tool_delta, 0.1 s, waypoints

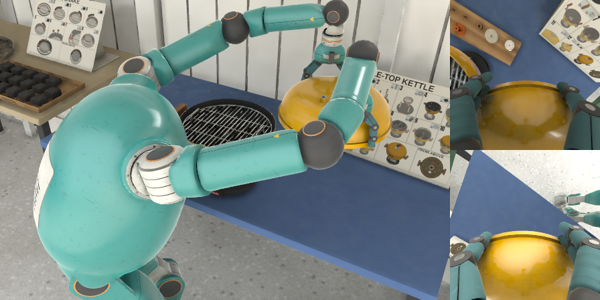R 306 691 1025, -2 100 -3, -99 -2 -11, 111, tips 0 -65 146, 12 63 146, -12 64 146. L 301 693 1328, -1 100 2, 100 1 -6, 110, tips 0 63 146, 12 -60 147, -12 -67 146. Base. Camera 987, 0 57 82, 100 1 0

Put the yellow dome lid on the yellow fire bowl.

R486501495502497499485t500507501i500499501m500482502 L482501495498498503486t500498500m500507502 B482528499
